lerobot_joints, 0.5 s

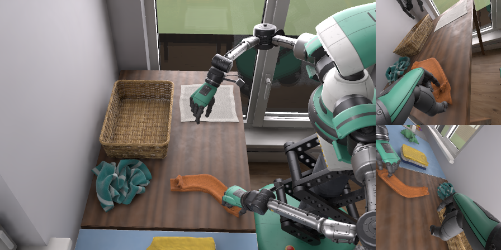R joints 82 49 -73 110 75 -57 10, 528 -77 172, 6 7 -100, 64 77 9, 25, tips 15 19 124, 15 75 126, 6 43 74, -10 40 66, -21 39 60. L joints 82 85 -105 123 83 -26 -17, 406 216 16, 4 -3 -100, -63 78 -5, 27, tips 15 -16 124, 15 -73 126, 6 -44 74, -10 -40 66, -21 -39 60. Torso joints 228. Base. Camera 559 892 1141, 2 -69 -72, -100 -3 0
{"right_j1.pos": 82.4, "right_j2.pos": 49.1, "right_j3.pos": -72.7, "right_j4.pos": 109.9, "right_j5.pos": 74.6, "right_j6.pos": -57.3, "right_j7.pos": 9.8, "right_grip.pos": 26, "right_thumb_x.pos": 14.8, "right_thumb_y.pos": 19.5, "right_thumb_z.pos": 124.4, "right_index_x.pos": 15.3, "right_index_y.pos": 74.6, "right_index_z.pos": 125.8, "right_middle_x.pos": 6.2, "right_middle_y.pos": 43.3, "right_middle_z.pos": 74.5, "right_ring_x.pos": -9.8, "right_ring_y.pos": 39.8, "right_ring_z.pos": 66.1, "right_little_x.pos": -21.4, "right_little_y.pos": 39.3, "right_little_z.pos": 59.5, "left_j1.pos": 82.2, "left_j2.pos": 84.9, "left_j3.pos": -104.6, "left_j4.pos": 123.4, "left_j5.pos": 82.6, "left_j6.pos": -25.8, "left_j7.pos": -17.1, "left_grip.pos": 29, "left_thumb_x.pos": 15.0, "left_thumb_y.pos": -16.1, "left_thumb_z.pos": 124.5, "left_index_x.pos": 15.1, "left_index_y.pos": -73.5, "left_index_z.pos": 125.5, "left_middle_x.pos": 6.2, "left_middle_y.pos": -43.7, "left_middle_z.pos": 74.4, "left_ring_x.pos": -9.8, "left_ring_y.pos": -40.3, "left_ring_z.pos": 66.0, "left_little_x.pos": -21.3, "left_little_y.pos": -38.8, "left_little_z.pos": 59.8, "t1.pos": 228.4, "forward.pos": 0.0, "left.pos": 0.0, "turn_left.pos": 0.0}

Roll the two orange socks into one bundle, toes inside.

{"right_j1.pos": 82.4, "right_j2.pos": 49.0, "right_j3.pos": -72.7, "right_j4.pos": 109.7, "right_j5.pos": 74.6, "right_j6.pos": -57.3, "right_j7.pos": 9.7, "right_grip.pos": 26, "right_thumb_x.pos": 14.6, "right_thumb_y.pos": 19.5, "right_thumb_z.pos": 124.4, "right_index_x.pos": 15.0, "right_index_y.pos": 75.0, "right_index_z.pos": 125.5, "right_middle_x.pos": 6.2, "right_middle_y.pos": 43.4, "right_middle_z.pos": 74.6, "right_ring_x.pos": -9.9, "right_ring_y.pos": 39.7, "right_ring_z.pos": 66.1, "right_little_x.pos": -21.0, "right_little_y.pos": 39.1, "right_little_z.pos": 59.3, "left_j1.pos": 81.8, "left_j2.pos": 82.9, "left_j3.pos": -104.5, "left_j4.pos": 122.4, "left_j5.pos": 80.7, "left_j6.pos": -25.0, "left_j7.pos": -14.8, "left_grip.pos": 9, "left_thumb_x.pos": 14.9, "left_thumb_y.pos": -22.8, "left_thumb_z.pos": 124.6, "left_index_x.pos": 15.3, "left_index_y.pos": -63.8, "left_index_z.pos": 125.3, "left_middle_x.pos": 6.2, "left_middle_y.pos": -43.7, "left_middle_z.pos": 74.5, "left_ring_x.pos": -9.8, "left_ring_y.pos": -40.3, "left_ring_z.pos": 66.1, "left_little_x.pos": -20.8, "left_little_y.pos": -38.8, "left_little_z.pos": 59.2, "t1.pos": 228.2, "forward.pos": 0.0, "left.pos": 0.0, "turn_left.pos": 0.0}
